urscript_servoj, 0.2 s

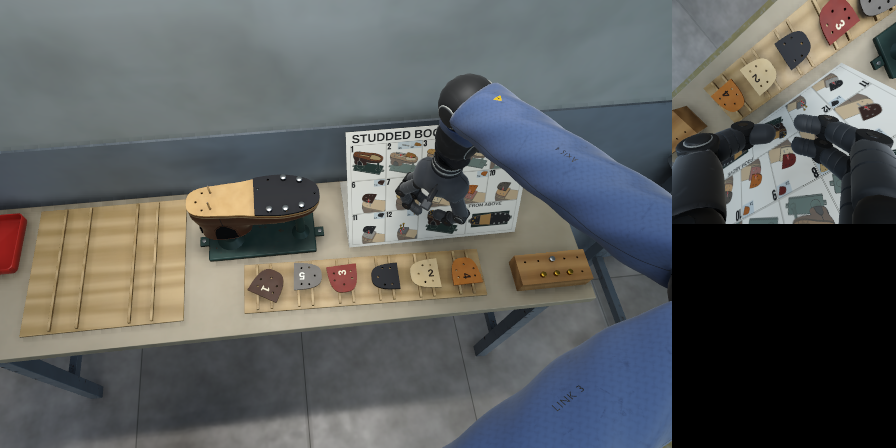R joints 113 67 -129 99 -71 6 70, 691 -601 947, 0 1 -100, 65 76 0, 19, tips 0 -21 159, 15 21 161, -15 20 160. Torso joints 758. Base. Camera 197 -319 1898, 45 -7 -89, -12 -99 2
servoj([1.9792, 1.1696, -2.2527, 1.7192, -1.2477, 0.1092, 1.2186])
rq_move(223)
set_thumb([0.000, -0.021, 0.159])
set_index([0.015, 0.021, 0.161])
set_middle([-0.015, 0.020, 0.160])
set_torso([0.758])
set_base([0.000, 0.000, 0.0000])

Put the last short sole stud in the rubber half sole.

servoj([1.9900, 1.2270, -2.2816, 1.6767, -1.2409, 0.0927, 1.0176])
set_index([0.015, 0.020, 0.160])
set_torso([0.757])
set_base([0.000, 0.000, -0.0003])
